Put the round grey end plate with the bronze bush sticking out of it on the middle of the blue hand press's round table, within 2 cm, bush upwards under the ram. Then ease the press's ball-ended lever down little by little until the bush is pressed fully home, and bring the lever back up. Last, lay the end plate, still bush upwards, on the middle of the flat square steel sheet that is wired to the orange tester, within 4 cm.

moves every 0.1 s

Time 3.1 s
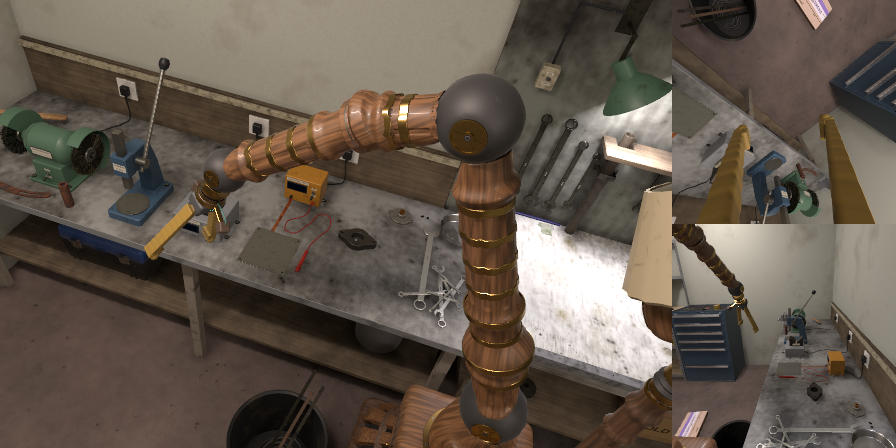C544 R423741466459590514428478434140

R500500500500500500460
R503501502500502500460
R508502506499504500460
R515504511498508500500
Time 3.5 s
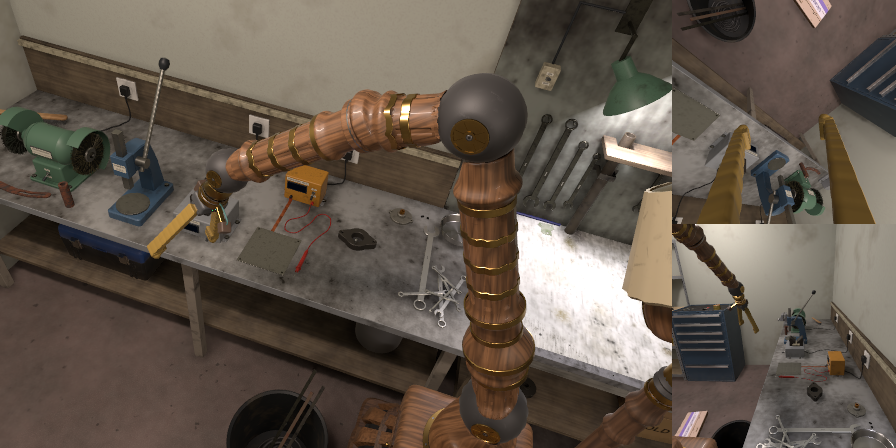C544 R425742468459590515426477437136

R522506516497513500460
R525506518497516500460
R526507519497517500460
R526507519496517500460
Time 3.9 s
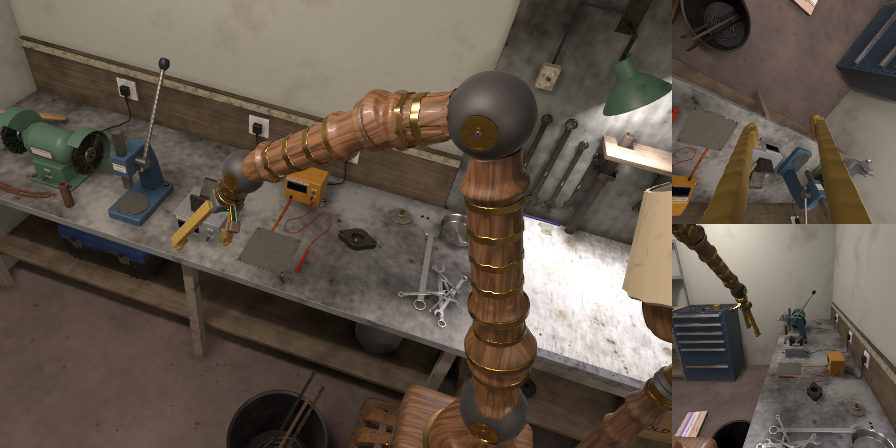C544 R436745475463591519413473458102

R526506519496518500460
R527507519497518500463
R526507519498518501500
R526507519497518501500
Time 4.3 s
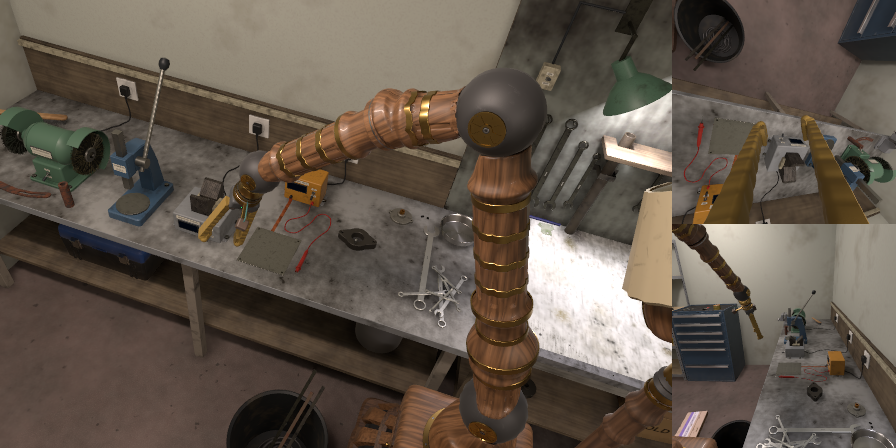C544 R447748483466591524406470483066

R526507518497518501500
R526507519497518501500
R526507519498518501500
R526507519498518501500
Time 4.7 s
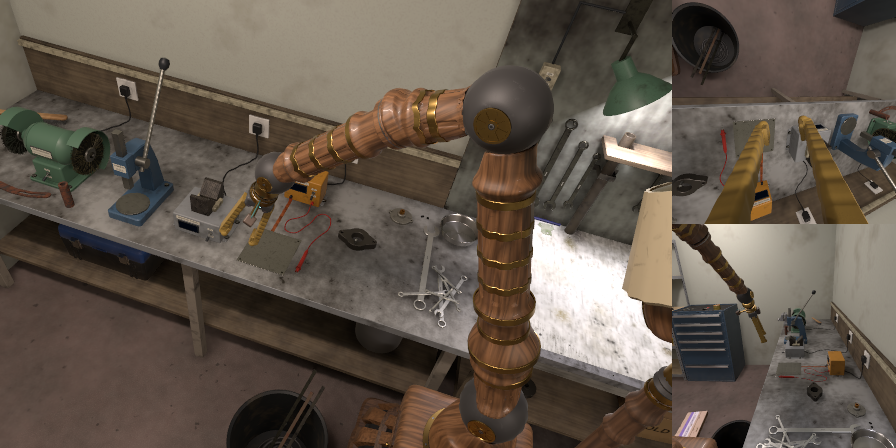C544 R459751491471591528406467510060

R526507519498518502500
R526507518498518502500
R527507519498518502500
R526506519498518502500
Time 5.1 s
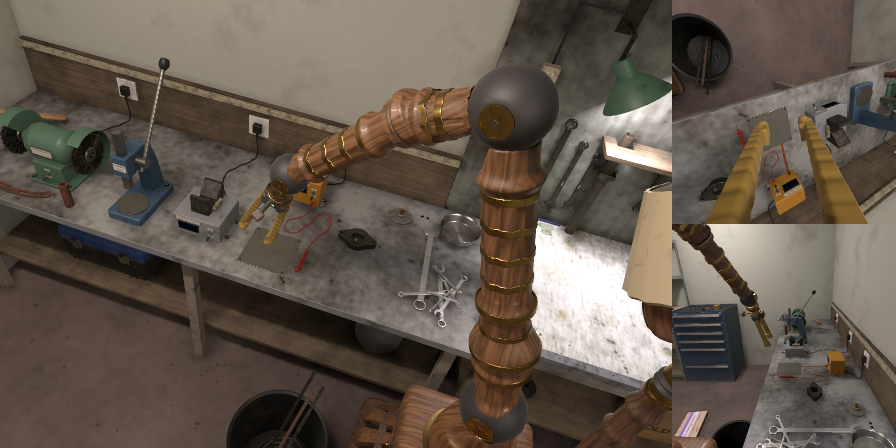C544 R470755499475591532414464535060

R526506519498518503500
R526507519498518503500
R526507519498518503500
R526507519498518503500
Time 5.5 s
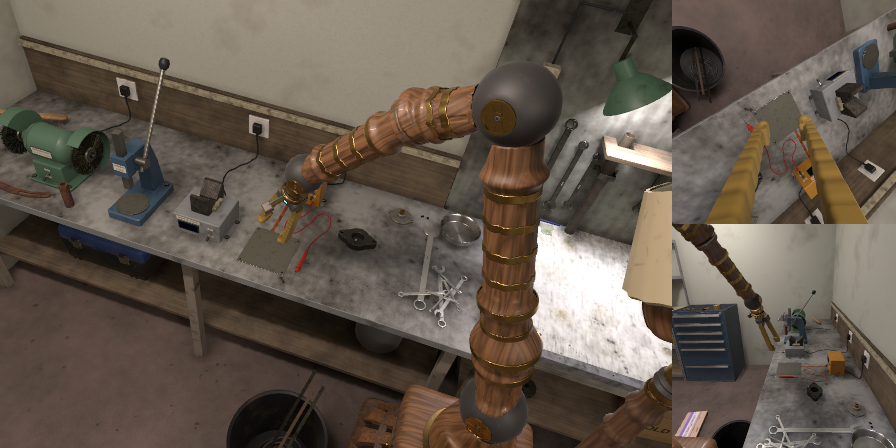C544 R482758506478591535428461558060

R526507518498518503500
R526507518499518503500
R526507519499518503500
R526506519499518504500
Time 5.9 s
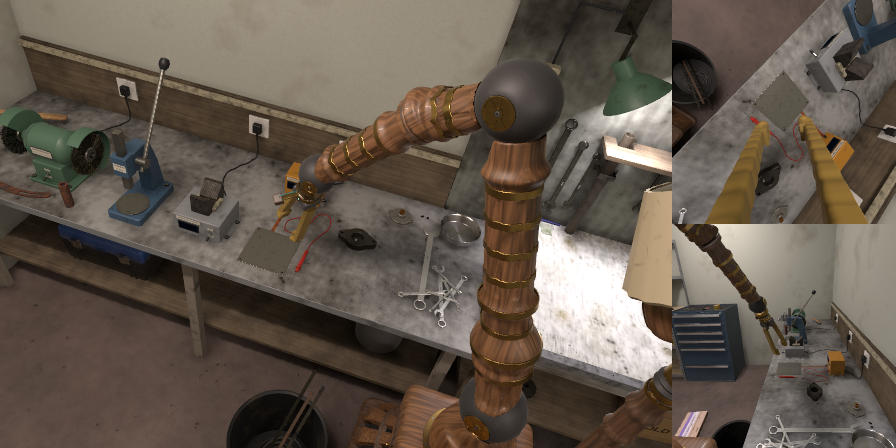C544 R492761513482591537446459573060

R526506519499518504500
R527507519499518504500
R527508518499518504500
R526507518499518504500
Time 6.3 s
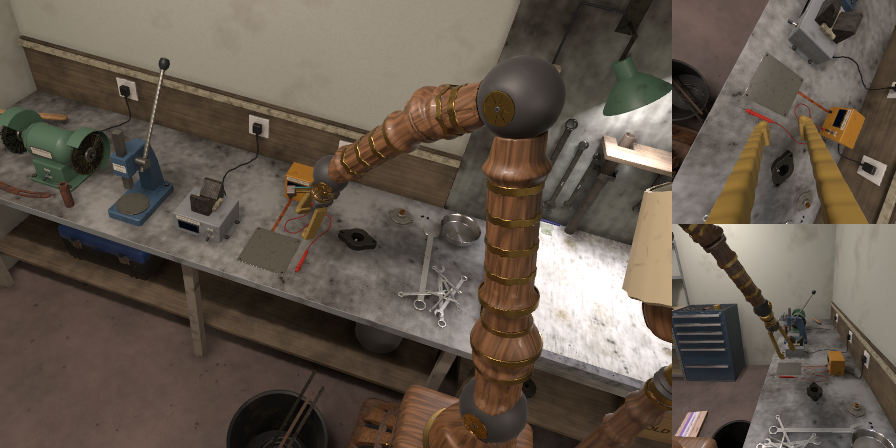C544 R504764520485591539470458586060

R525506519499518504500
R526506519499518504500
R526507519499518504500
R526507519500518504500
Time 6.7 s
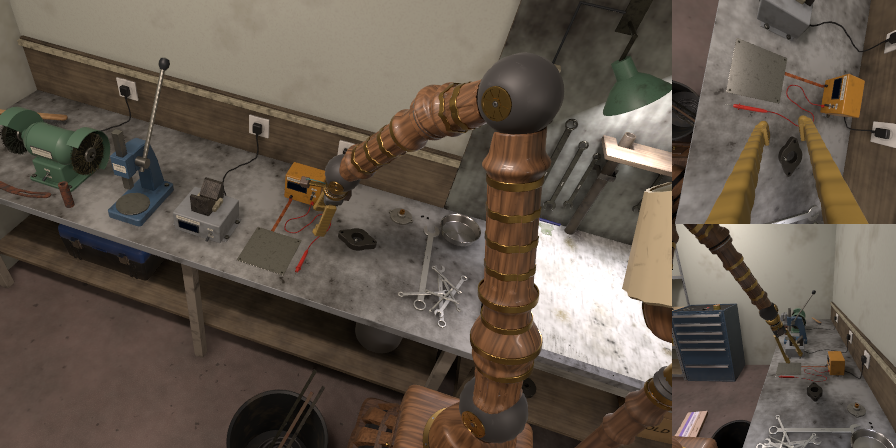C544 R516767529490591541500459591060

R526506519500518505500
R526506519500518505500
R527506519500518505500
R526507518500518505500
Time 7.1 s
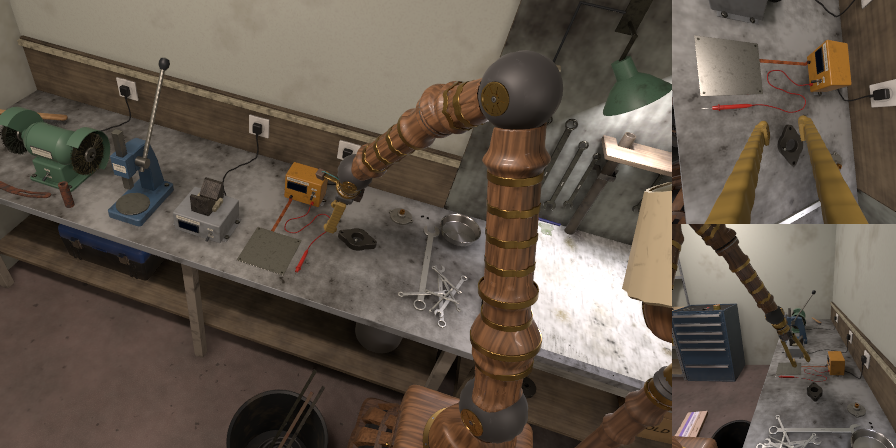C544 R528770537494590543528460588060

R526507518500518505500
R526507519500517505500
R526506519500517505500
R526506519501518505500
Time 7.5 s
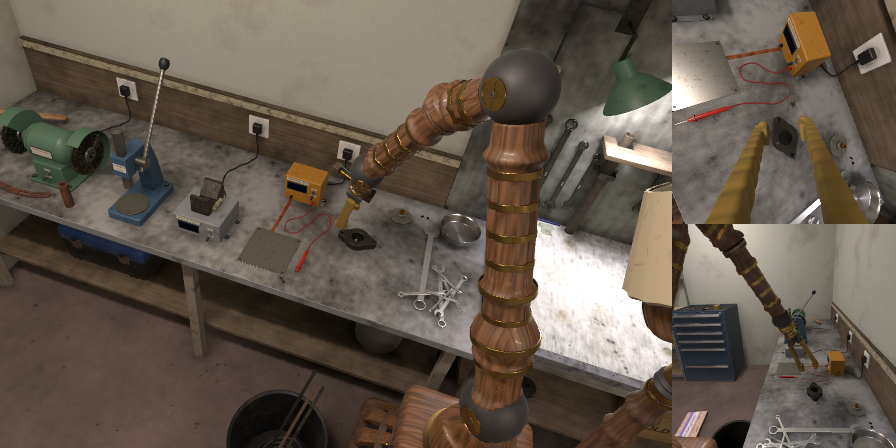C544 R539774544497590544552464577060

R526506518501518505500
R526506518501518505500
R526506519501518506500
R526507519501518506500
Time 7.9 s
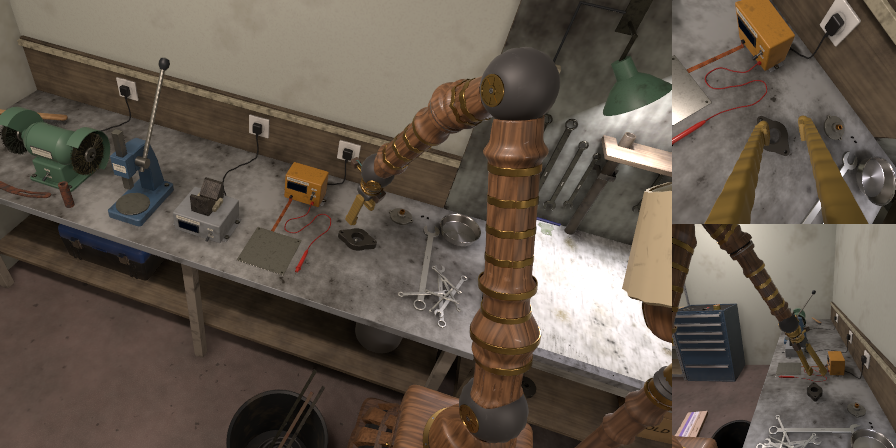C544 R551777552501589545574469560060

R526506519501517506500
R526506519501517506500
R526506519501517506500
R525506519502517506500
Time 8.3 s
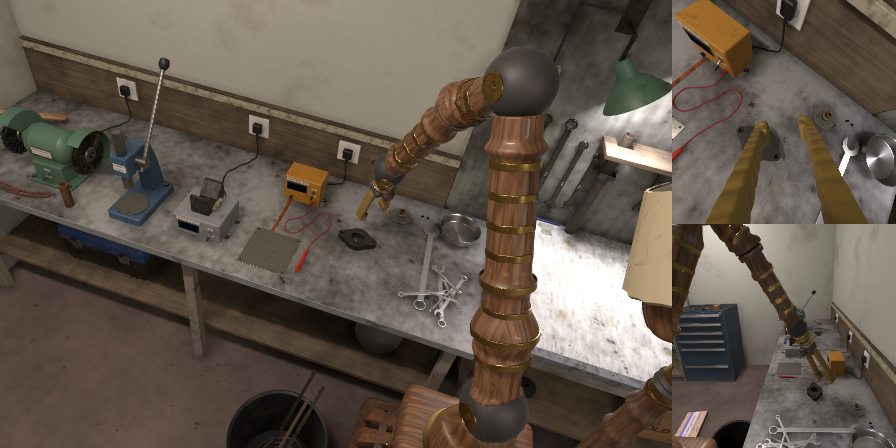C544 R562780560503589545589477539060

R526506519502518506500
R526507518502518506500
R526507518502517506500
R525506518502517506500
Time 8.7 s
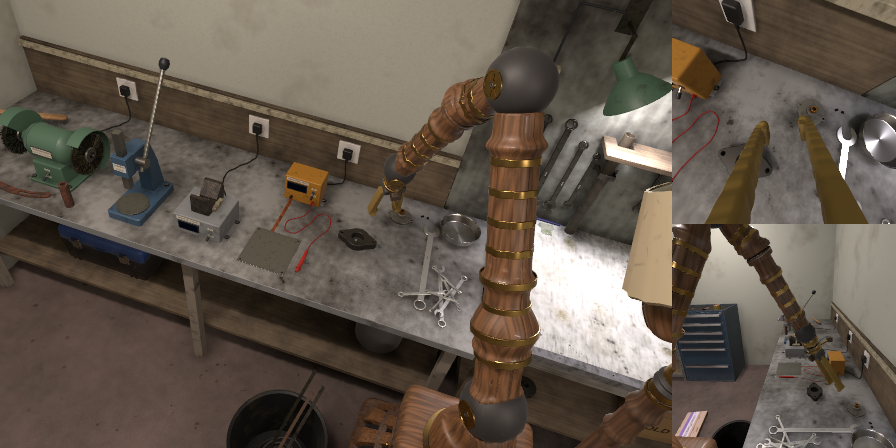C544 R574783567506588546598485514060

R526505519502517506500
R526506519502517506500
R527507519502517506500
R526506519503515505500
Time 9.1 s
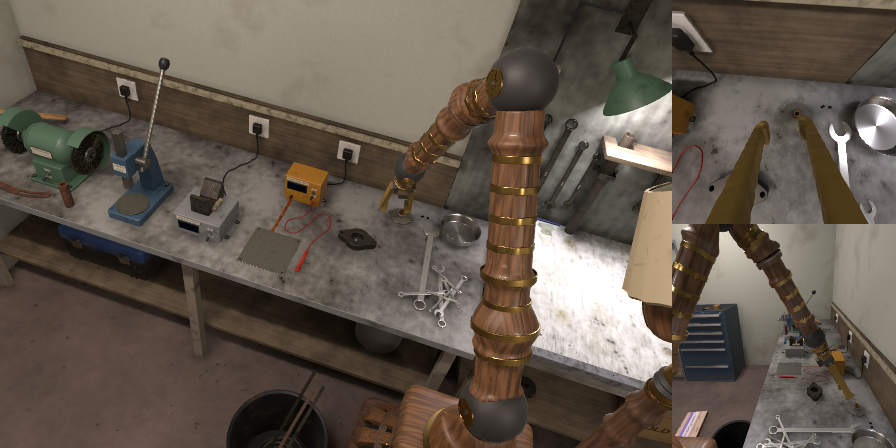C544 R584786574509588547599494492060

R526506519503514505500
R521505516502511503500
R516503512501507502500
R509501507501504501500
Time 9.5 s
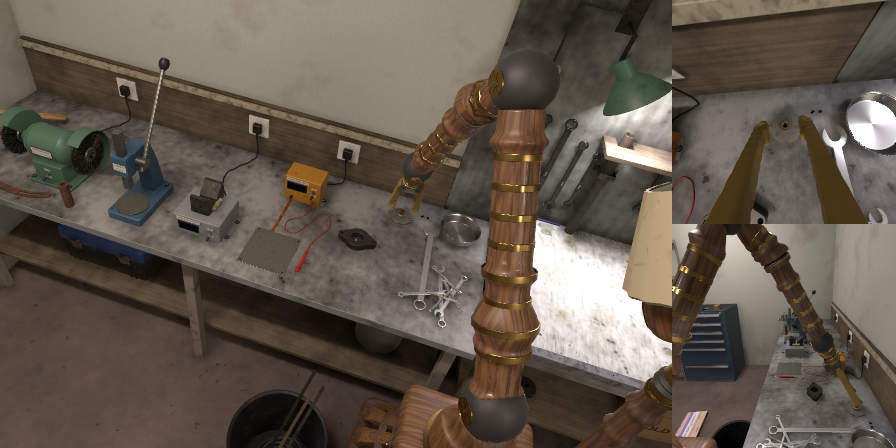C544 R594788581512587547597500475060

R505500503
hold
hold
R499501500
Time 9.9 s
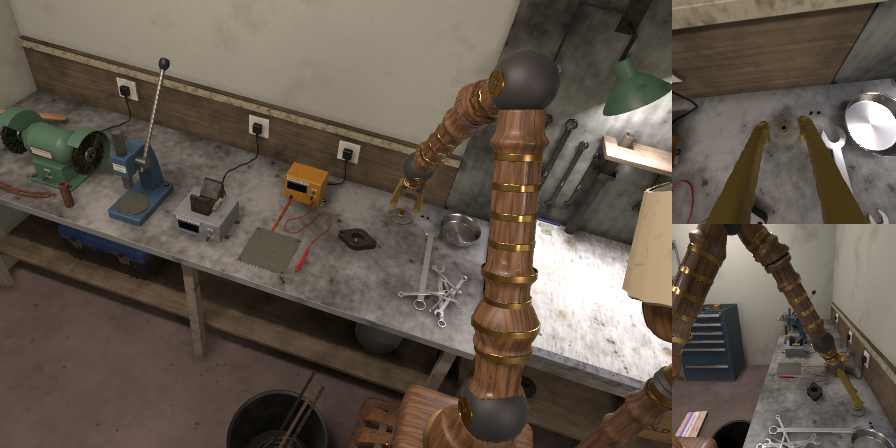C544 R595788581512587548597500474060

R499504501
R500509503
R501516506
R501521508
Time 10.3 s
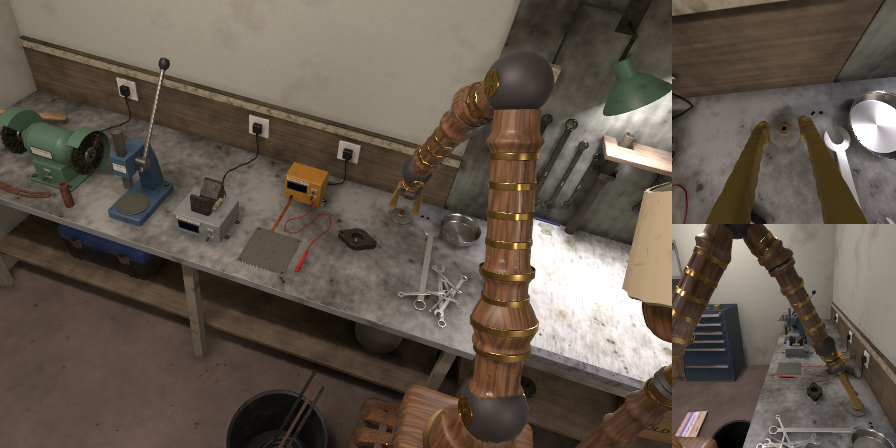C544 R595794583512587548597500474060

R500520509
R500517508
R501513507
R501509505
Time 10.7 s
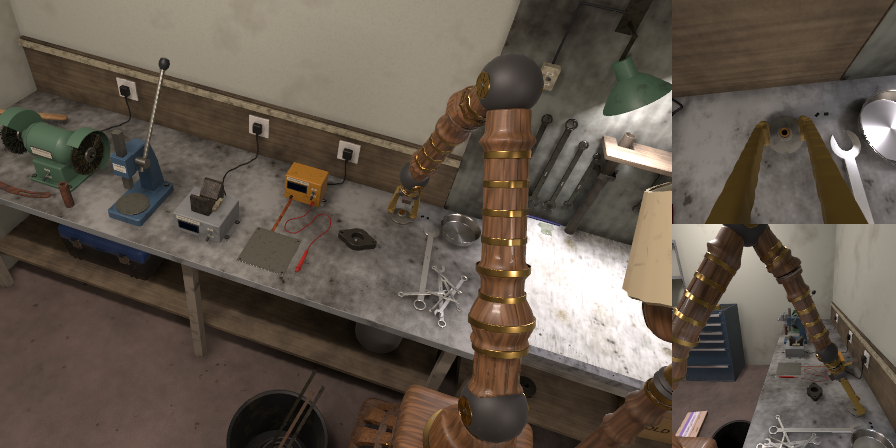C544 R595800586512587548597500474060

R500505503
R500501501
hold
R500500500500500500490
R500500500500500500490
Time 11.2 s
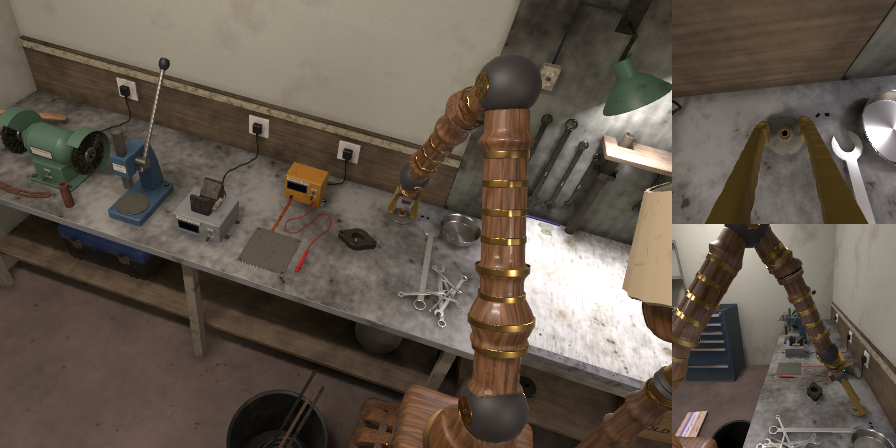C544 R595801586513587548597500474060

R500500500500500500490
hold
hold
R500501500500500500460
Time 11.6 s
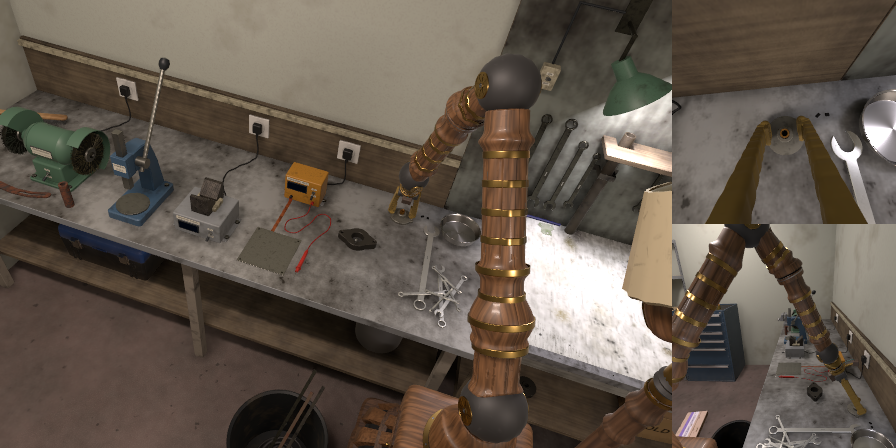C544 R595801586513587548597500474050

R500501500500500500460
R500501500500500500460
R500501500500500500460
hold
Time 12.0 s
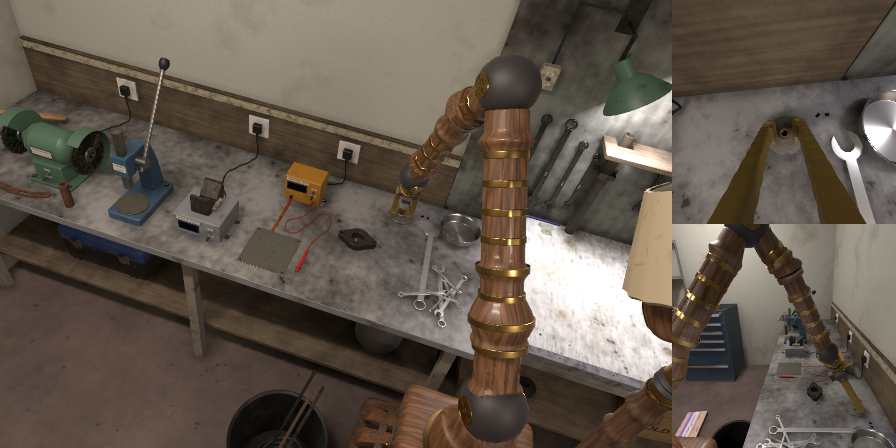C544 R595801586513587548597500474032

hold
hold
hold
hold
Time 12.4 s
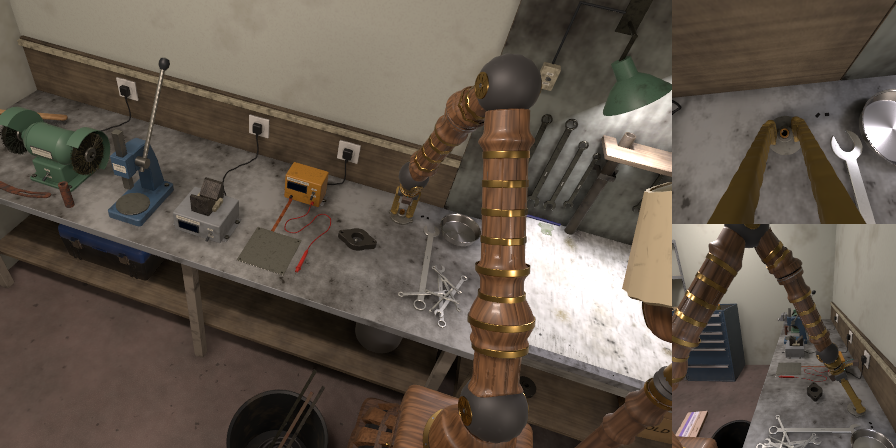C544 R595801586513587548597500474031

hold
hold
R500495500
R499486499
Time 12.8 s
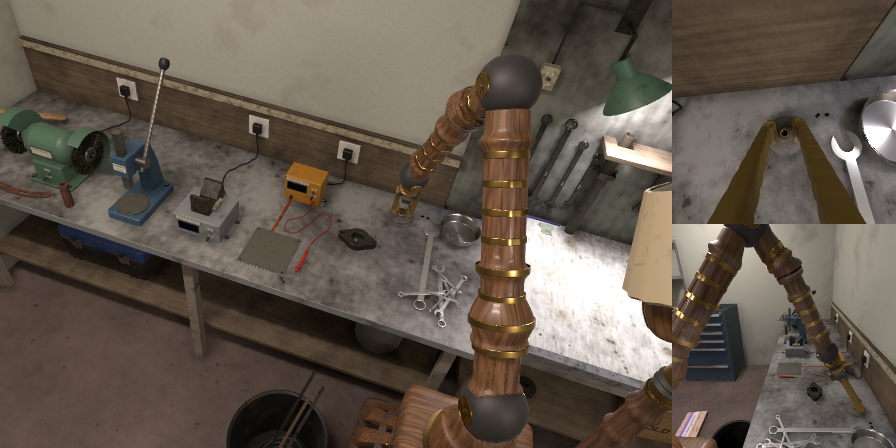C544 R595800586513587548597500474031

R496472496
R491462491
R479462484
R467470477
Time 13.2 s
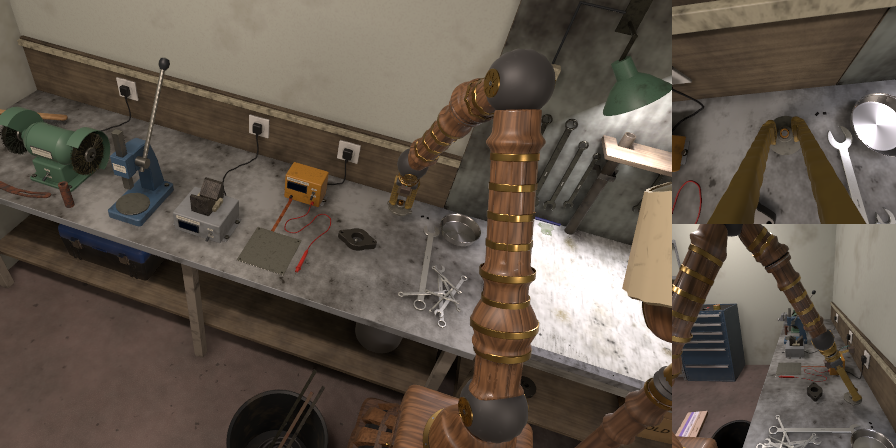C544 R588786582513587548597500474031

R458479473
R455486471
R454490470
R454489470499499501500
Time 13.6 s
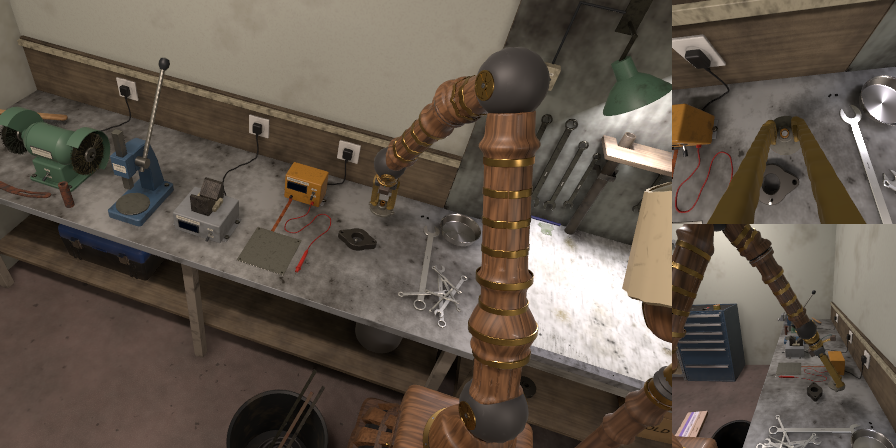C544 R571780571513587548597499474031

R454489471
R454490471
R453490472500499501500
R453491472
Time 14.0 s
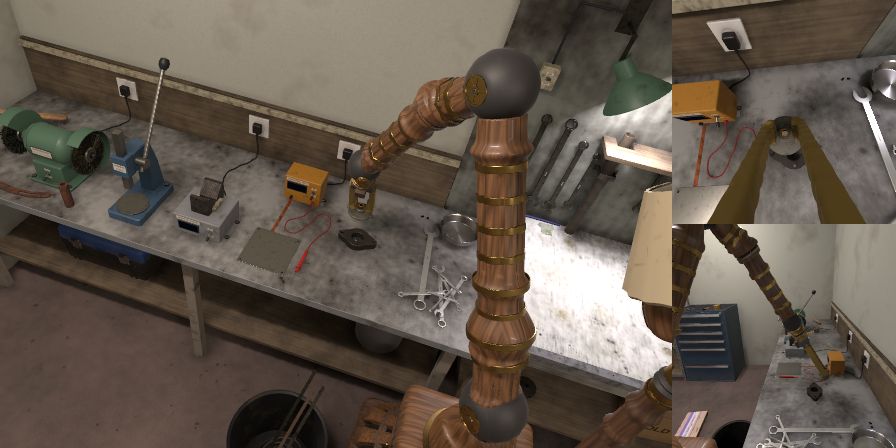C544 R549775558513587548597499475031

R452492473499499501500
R452492474
R451493475
R450494476
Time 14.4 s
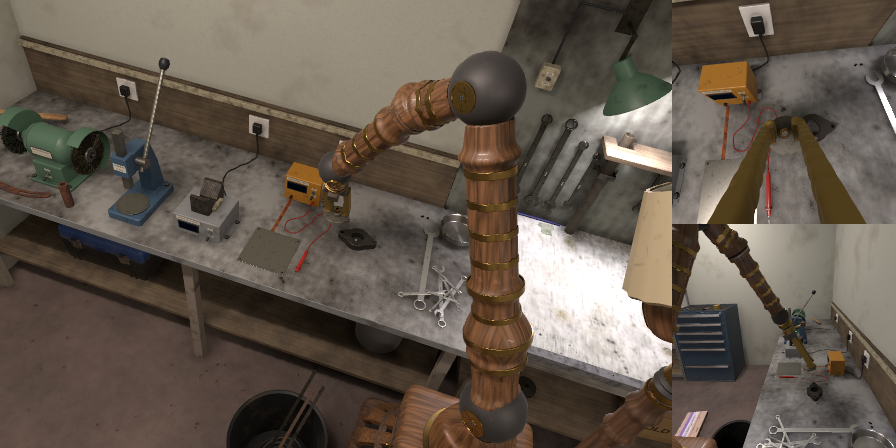C544 R527772548513587548597499475031

R449495477
R449496478500499501500
R449497479
R449498480
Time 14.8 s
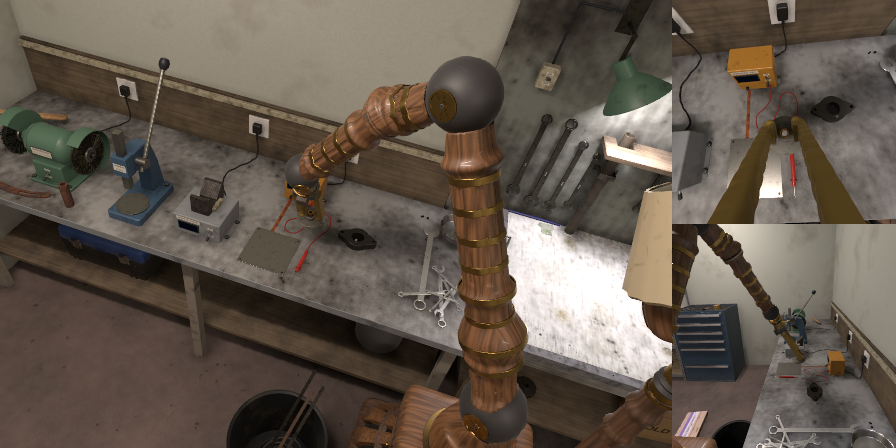C544 R505771539513587548597500476031

R448498480499499501500
R448498480
R448498481
R448499481500499501500
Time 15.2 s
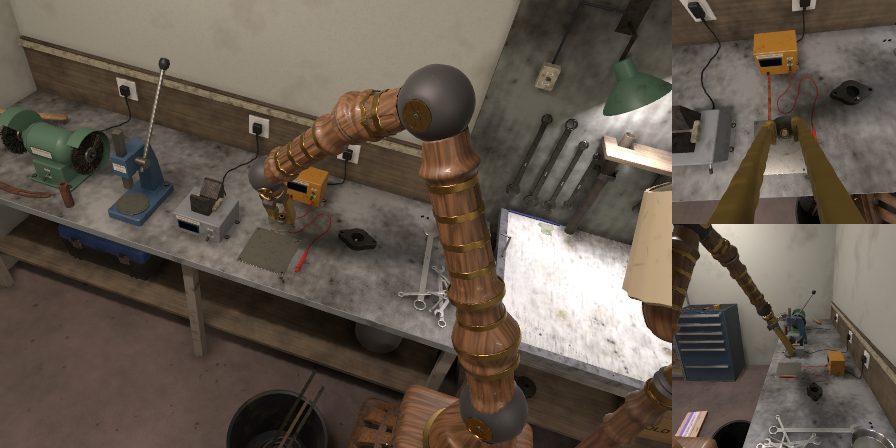C544 R483770531512587548597499476031

R448498481
R448498481
R448498480
R449499481
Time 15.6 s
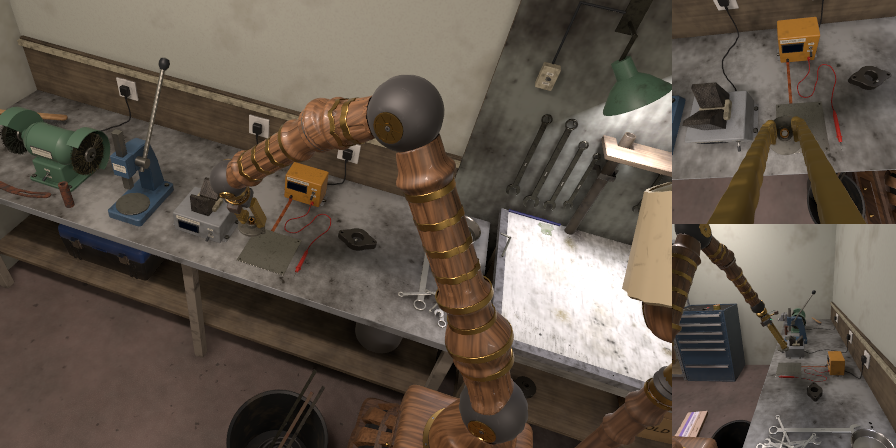C544 R460770524512587548597499477031

R449499482500499501500
R447499483
R446500486
R446501490500499501500
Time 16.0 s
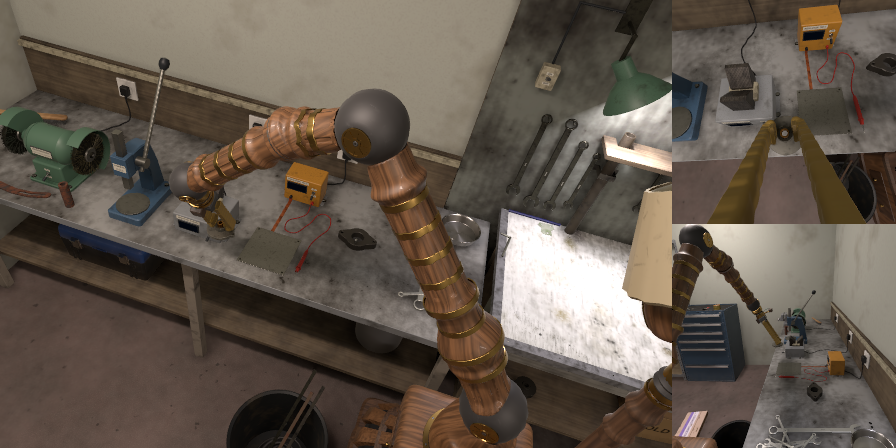C544 R440769518512587548597499477031

R446503493
R446504496500499501500
R445505499
R445506503
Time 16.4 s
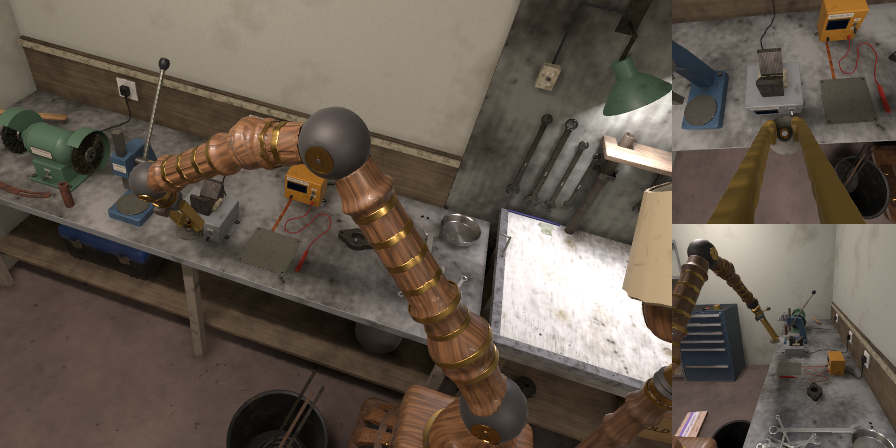C544 R413772518512587548597499477031

R446508507
R447509510
R448510513501498501500
R448510514
